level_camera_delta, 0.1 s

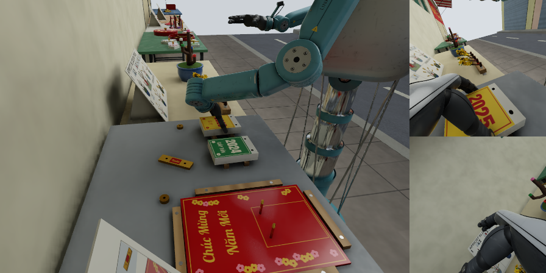R 165 119 1139, -60 -3 -80, -80 -1 60, 96, tips 15 -12 123, 21 106 124, 4 106 125. L 61 420 759, 46 88 9, 20 0 -98, 96, tips 15 15 122, 21 -99 125, 4 -100 126. Base. Camera 459, 0 54 84, 100 0 0

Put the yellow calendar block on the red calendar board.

R500500500 L501502500500500500485t500466504i499523502m500512500 B500500500
